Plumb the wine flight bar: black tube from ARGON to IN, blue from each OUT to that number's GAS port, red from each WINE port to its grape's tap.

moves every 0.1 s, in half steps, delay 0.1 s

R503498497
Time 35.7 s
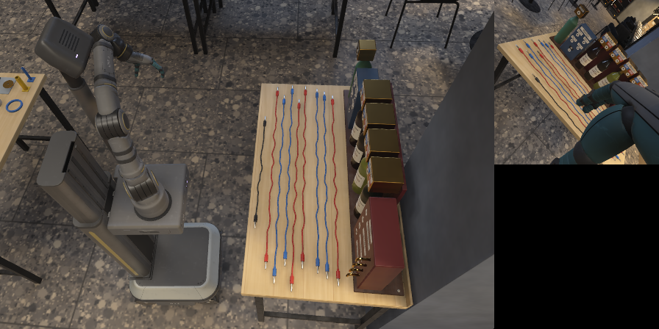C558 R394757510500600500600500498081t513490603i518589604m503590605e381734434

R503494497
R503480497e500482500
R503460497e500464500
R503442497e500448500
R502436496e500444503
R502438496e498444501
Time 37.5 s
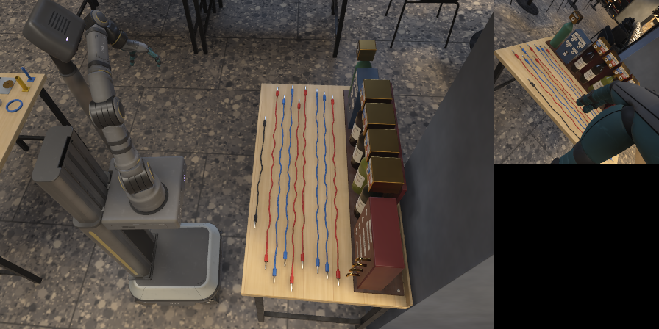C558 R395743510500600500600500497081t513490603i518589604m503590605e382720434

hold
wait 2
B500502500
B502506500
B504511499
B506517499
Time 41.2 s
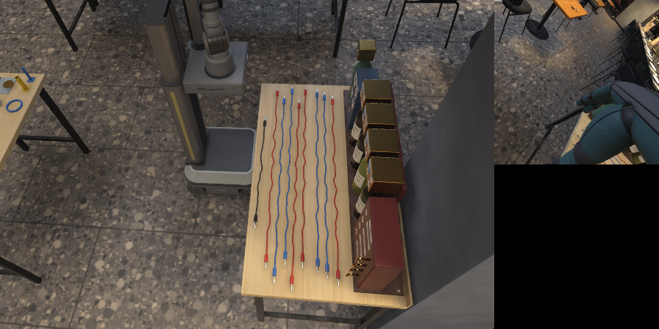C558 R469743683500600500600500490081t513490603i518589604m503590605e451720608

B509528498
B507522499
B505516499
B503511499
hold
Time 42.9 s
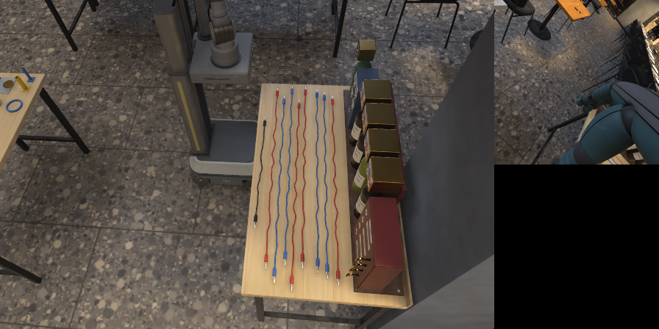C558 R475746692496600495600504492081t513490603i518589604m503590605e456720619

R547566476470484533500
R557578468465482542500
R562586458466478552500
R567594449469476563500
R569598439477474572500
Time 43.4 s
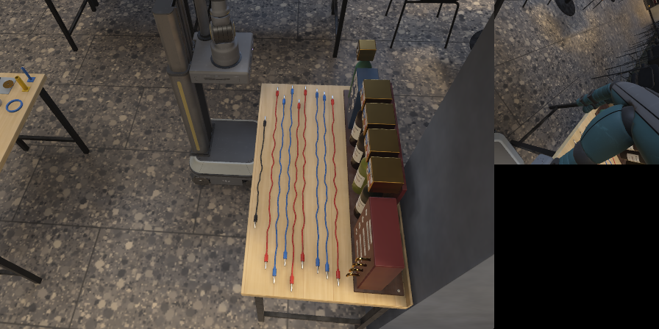C558 R485761686470591470595532501081t513490603i518589604m503590605e461721620

R570600431486474580500
R569598424500476587500
R567594418518480590500
R568588414537486587500
R578584406554492577500
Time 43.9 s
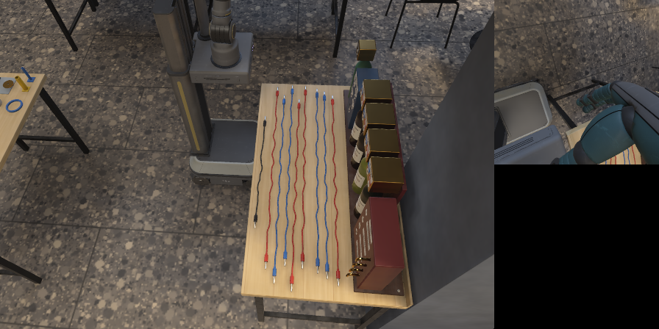C558 R497780671431561462560578516081t513490603i518589604m503590605e469721619

R593582393566498562500
R610584370572504542500
R618588345573512522500
R616592321572518502500e567512452
R605592312568524485500e566514442
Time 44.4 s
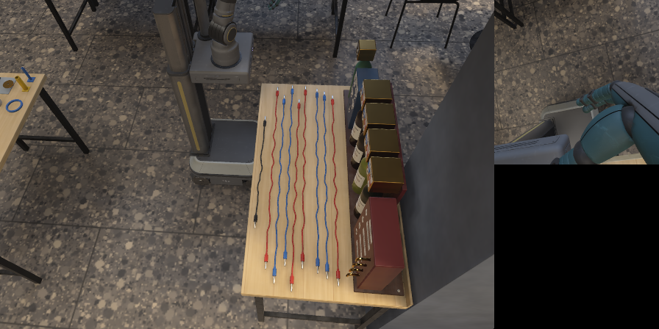C558 R517797646413549490537577553081t513490603i518589604m503590605e482723613

R591588311561530470500e562514434
R578584314552536459500e556516430
R564582312542540451500e551518423
R546582307531542447500e541520416
R527582302519544445500e530520409
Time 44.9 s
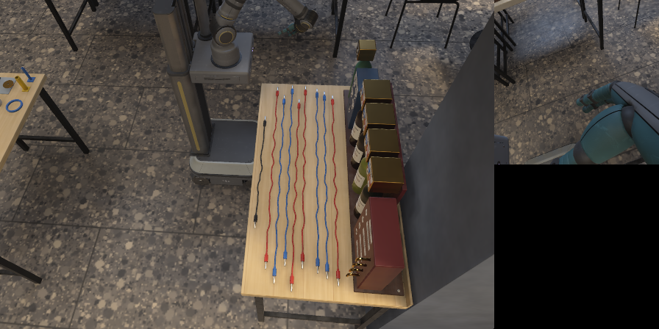C558 R533813614428564527563545563081t513490603i518589604m503590605e493726599

R504582300508546444500
R483580303496546446500
R461578308486546449500
R442574316478546456500e485520405
R427570329473544462500e475518408
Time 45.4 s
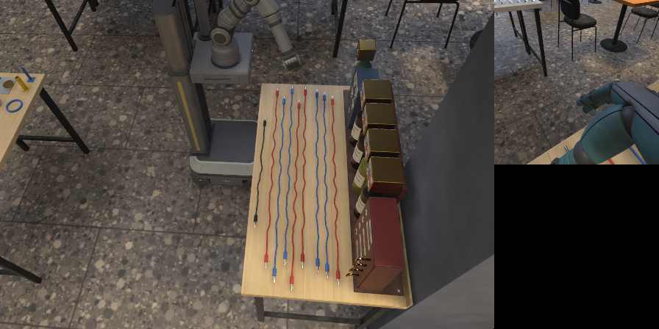C558 R533832572472584546592511536081t513490603i518589604m503590605e496731580

R414566345470542470500e468518412
R404562364469538479500e466518422
R399556384469534485500e462516430
R398550400471532490500e460516440
R402544418472528495500e462514448
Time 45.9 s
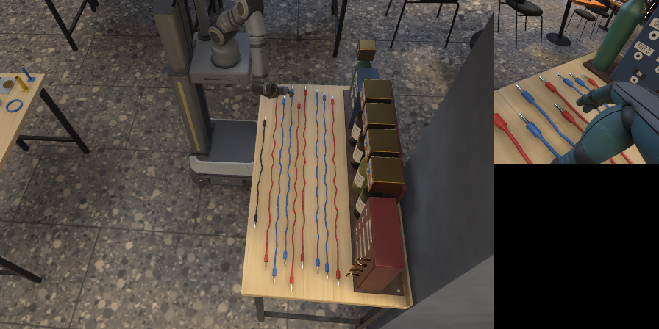C558 R515844544497595532600500509081t513490603i518589604m503590605e489734564

R411538434476524499500e464512457
R422532451480520501500e468510465
R435526463483516501500
R450520474488512502500
R467512486493508501500
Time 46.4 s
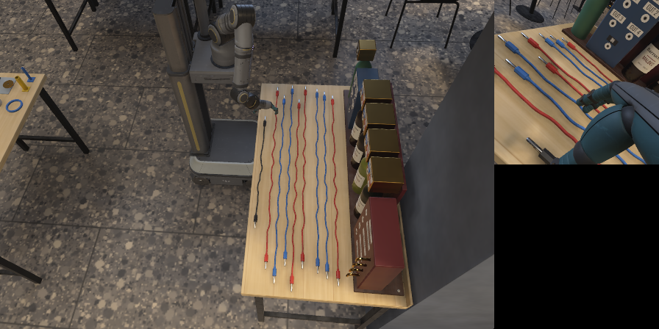C558 R501851534501598520600499496081t513490603i518589604m503590605e483736557

R482506491
hold
R499500498498500501500
hold
hold
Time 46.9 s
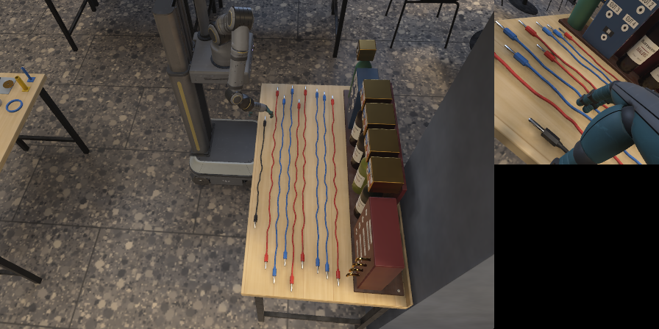C558 R497852532501598517600500494081t513490603i518589604m503590605e482737556

hold
hold
R507508499t500501501i500499501m500498500
R513518500t500507501i500493501m500493500
R518536500500502500500t500511501i500488501m500488500
R523550499t500514501i500490500m500488500
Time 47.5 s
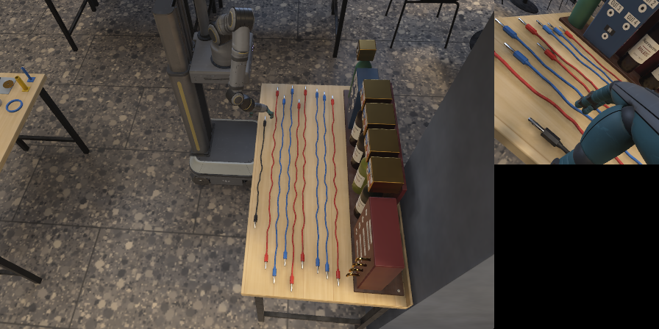C558 R499854532501599517600500494073t513496604i518581607m503583605e483738555

R523564499t500512500i500494499m500488500
R521568500t500512500i500493499m500488500
R514562501t500512500i500490500m500488500
R510550502t500512500i500489500m500488500
R504534502t500510500i500489500m500493500
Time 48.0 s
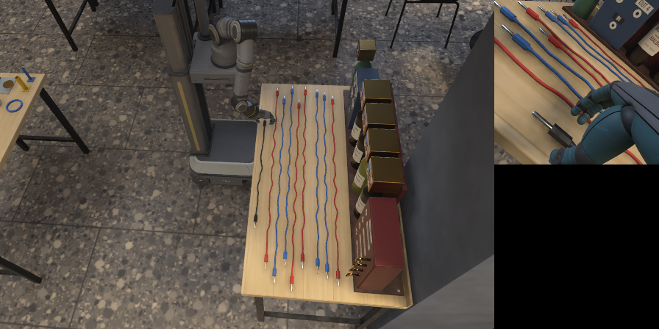C558 R502866532501598517600500493038t513515605i518566606m504564605e486748549

R503522503t500503500i500495500m500495500
Rt500503500i500494500m500497500
Rt500503499i500496499m500498500
Rt501510497i500492498m500496499
Rt501516496i500490497m500493499
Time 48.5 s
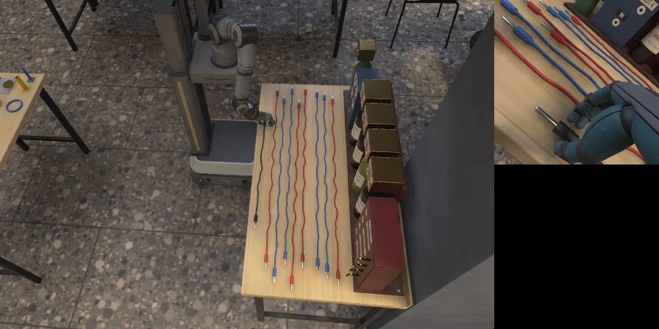C558 R503869532502599517600499493022t513523604i518556605m504559604e487750548

Rt501517495i500489497m500493499
Rm500494500
Rt501511496i499490497m500496500
Ri499489497m500496500
Rt502512496m500495500
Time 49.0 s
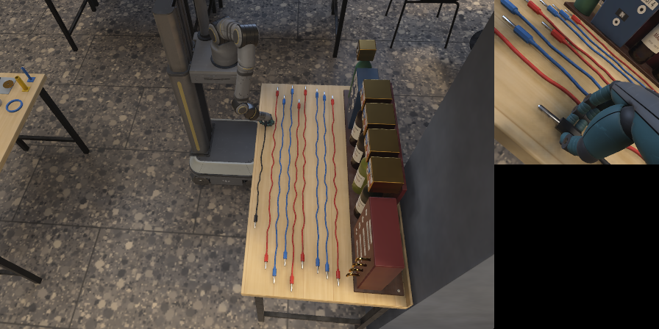C558 R503869532502599517600499493010t513530602i517552604m504553603e487750547

hold
Rt502513495i500488496m500495499
hold
hold
hold
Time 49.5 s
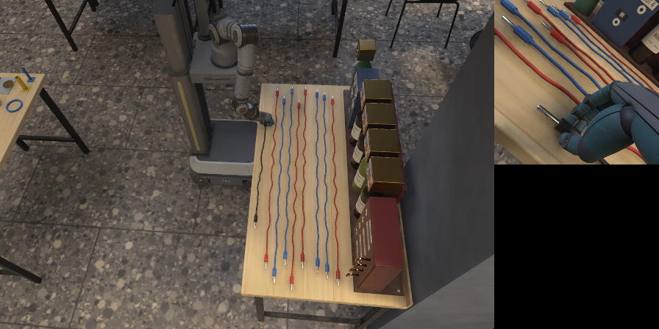C558 R503869532502599517600499493010t513530603i518552604m504552604e487750548

R498498501
R498488501501502502500
R498470501503506503500
R501446502504510505500
R505422503507518505500
R510402505509526508500
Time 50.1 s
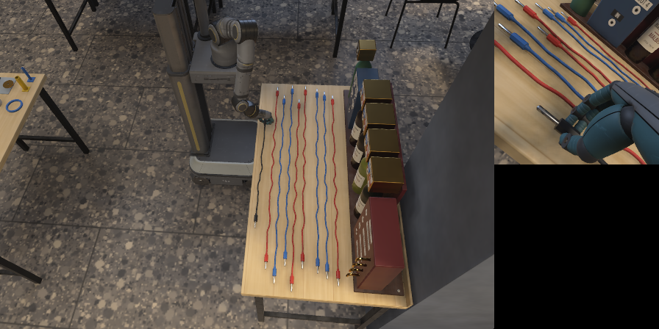C558 R503862532501598519599502488010t513529603i518551604m504552604e486744552

R514388507513534510500
R519380510516540513500
R526378515519542516500
R531380521520544517500t502515495m500495499
R540384526520544517500
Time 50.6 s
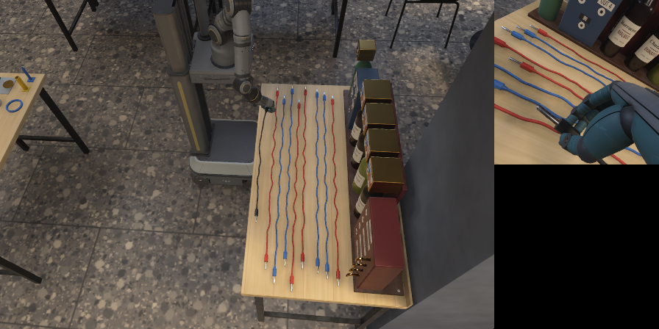C558 R507836536498595530591514461010t513529603i518551604m504552605e480726571

R547390531517544517500
R554394536516544516500t502516494i499488496m500494498
R561400538513546515500
R567406543513548515500
R573412546512548514500
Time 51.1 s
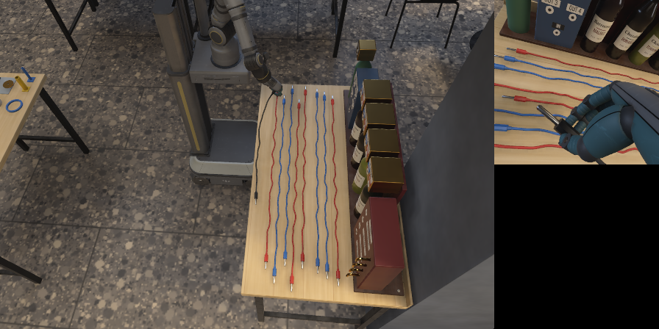C558 R517817543498592539575527440010t513529603i518551605m503552605e466717589

R580418548510548512500
R587424550510550512500
R592432550512550511500
R596438552512550511500
R601448551515548511500
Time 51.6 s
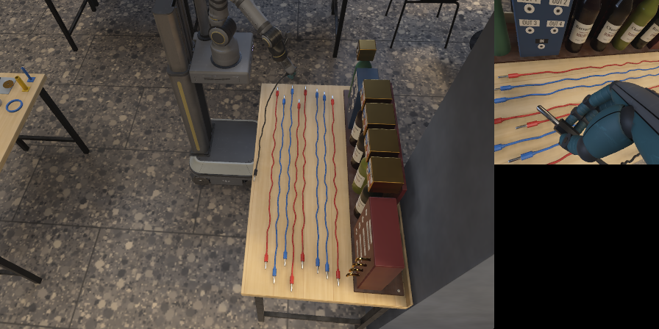C558 R534802553504589546549538422010t513529603i518551605m503552605e461717594

R606454552515548511500
R609462549516548513500
R612470547514546514500
R616478541514546514500
R617486537513546512500
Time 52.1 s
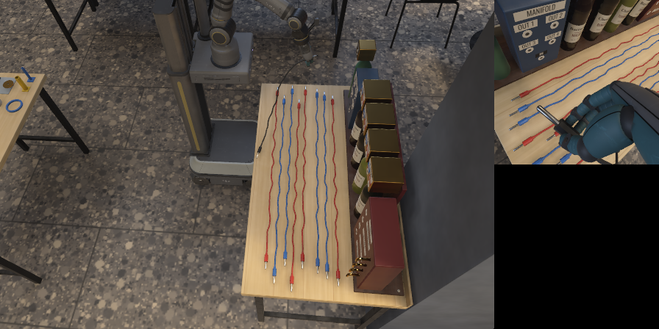C558 R555794563512585552518549415010t513529603i518551605m503552605e475719592

R615492531515542511500
R610498525513538510500
R601504517509530508500
R591508512507524505500t504516494m500494497
R575508505
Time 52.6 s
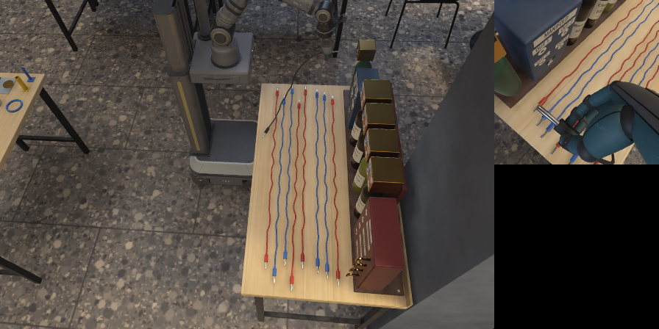C558 R577794568519582554493556418010t513529603i518551605m503552605e494727590

R561508501503508500500
R543506498
R530504498
hold
R507500499
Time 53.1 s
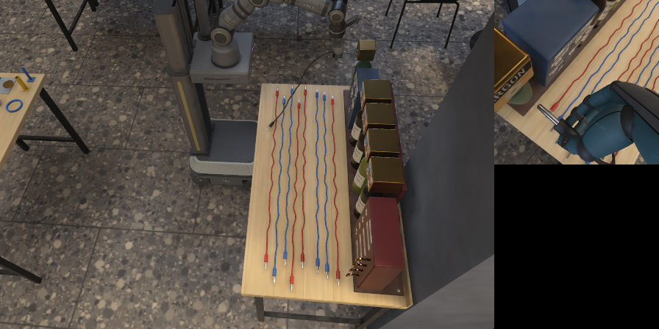C558 R586795568521581555490557419010t514529603i518551605m503551604e502734589

hold
hold
hold
hold
hold
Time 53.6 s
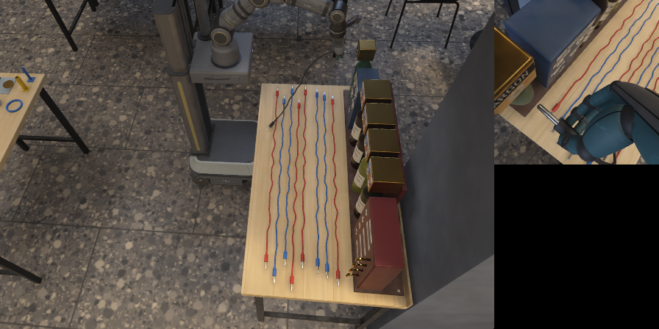C558 R587795568521581555490557419010t514529603i518551605m503551604e502734589

hold
hold
hold
Rt501516494
R504500499
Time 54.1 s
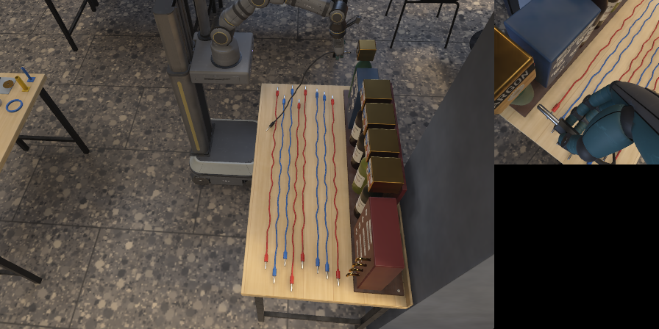C558 R587795568521581555490557419010t514529603i518551605m503551604e502734589

R509498498
R517498499500498503500
R524498498500496503500
R531498497500494503500
R536500496500494500500
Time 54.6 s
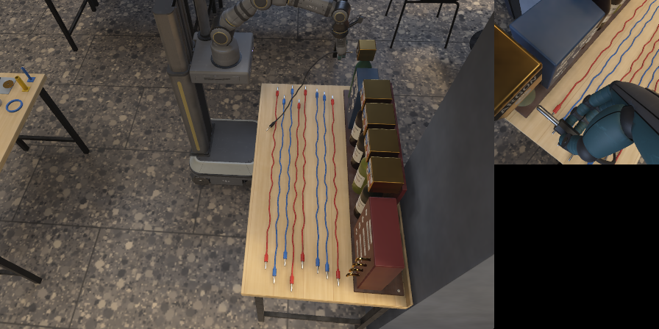C558 R590795568519581555491557418010t513529603i518551605m503551604e506737588

R535500494
R530500495
R523500496
R517500499
R513500497
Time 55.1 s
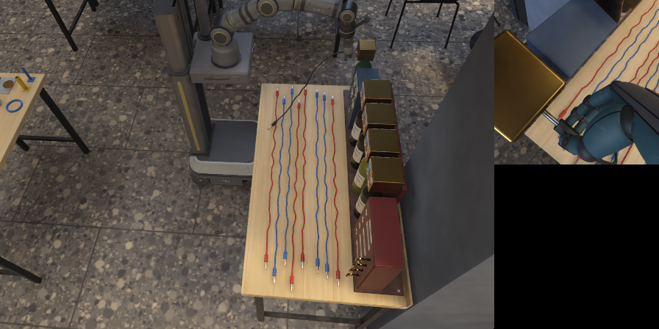C558 R596795568518581555493557418010t513529603i518551605m503551604e511744586

R509498498
hold
hold
hold
Rt504516494i499489496m501493497
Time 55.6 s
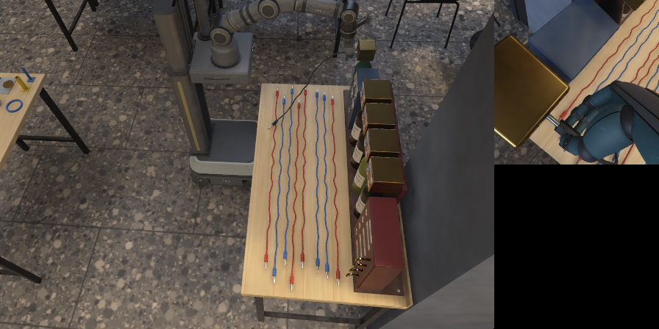C558 R596795567518581555492557418010t512529603i517551605m504551604e512745586

hold
R500500500
R497500500
R488500502
R479500502
R467498504500502500500
R460498502
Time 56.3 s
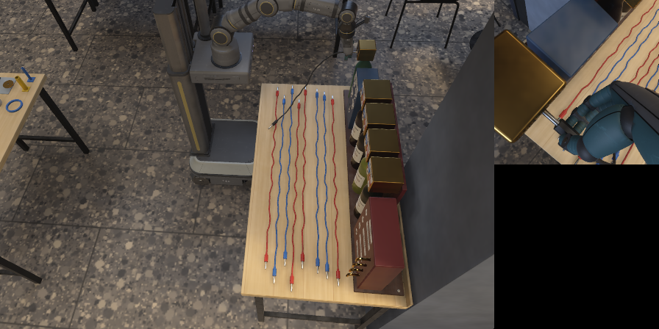C558 R593795568519581555492557418010t513529603i517551605m504551604e509741587

R460498502500504500500
R464500501500504500500
R473500502500504500500
R480500501500504500500
hold
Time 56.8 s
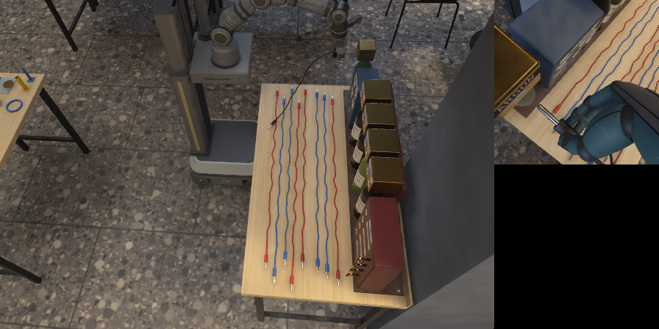C558 R587795568520581555491557419010t514529603i517551605m504551604e503734589

hold
hold
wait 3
R504500499501498502500
R512500498501496504500
R523498496502494506500
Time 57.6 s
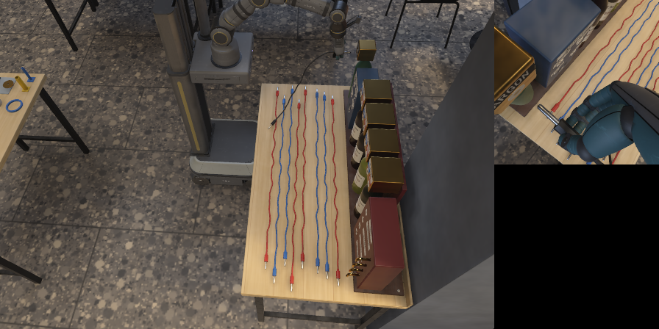C558 R587795568520581555490557419010t514529604i517551605m504551604e504735588

R531498497501494507500
R537498495501494507500
R537500495500494506500
R530500495
R524500498
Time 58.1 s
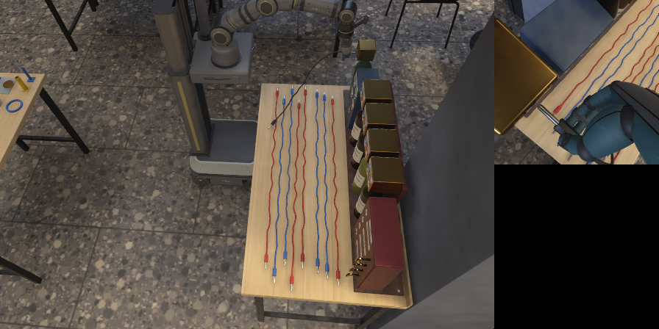C558 R594795568514582556491557418010t513529604i517550605m504551604e512745586

R517498499
R512500498
hold
hold
R502500499
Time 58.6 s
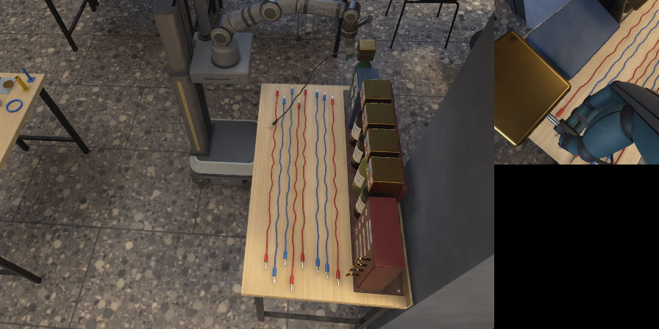C558 R596795568514582556492557418010t513529604i517550605m504551604e514748585

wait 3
R497500500
R490500501
R479498502500502500500
R466498503500504497500
R459498504499506496500
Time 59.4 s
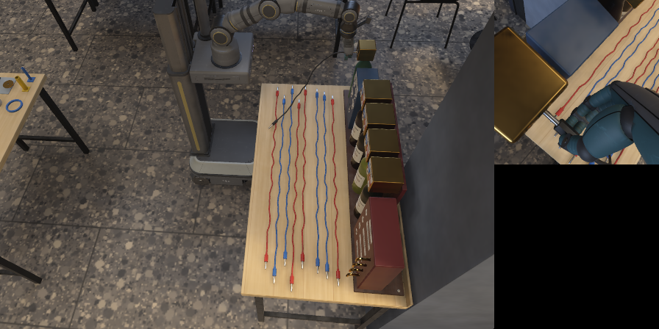C558 R593795568515582556491557418010t513529604i517550605m504551604e511744586

R456500503500506494500
R463500503500506494500
R472500500500506494500
hold
R492500499
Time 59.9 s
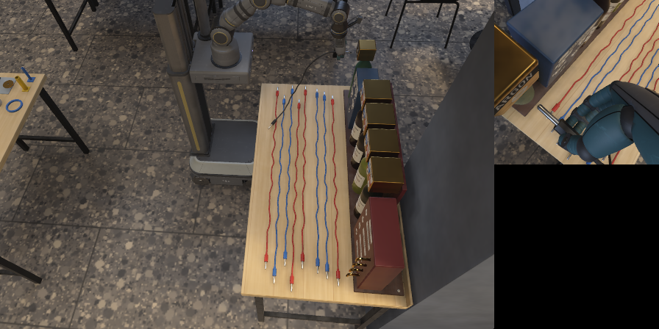C558 R587795568520581555490558419010t514529604i517550605m504551604e503734589

hold
hold
hold
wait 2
R504498499
R509498498500498500500
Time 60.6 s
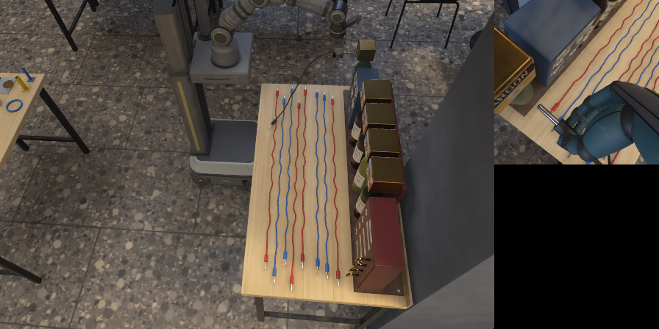C558 R587795568520581555490558419009t514529604i517550605m504551604e503734589

R519498497498496501500
R526498497498494501500
R533498496498494501500
R536500496500494500500
R533500496
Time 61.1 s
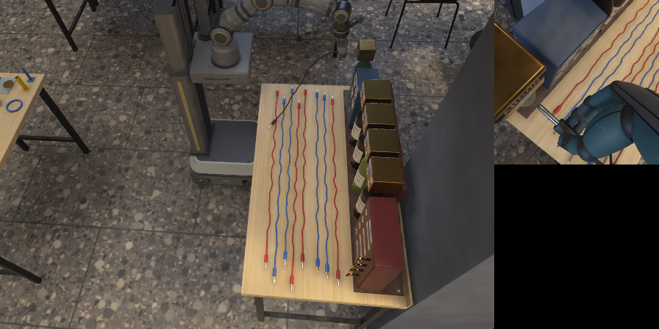C558 R592795568518582555492557418009t514529604i517550605m504551604e508739587

R530500495500496500500
R526498497
R519500497
R514500498
hold
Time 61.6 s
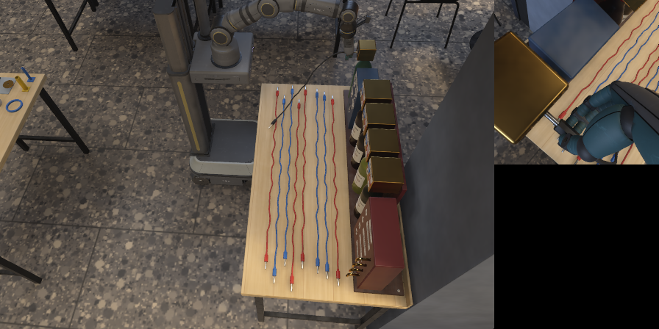C558 R596795567517582555494557418009t513529604i517550605m504551604e512745586

R507498499
hold
hold
hold
hold
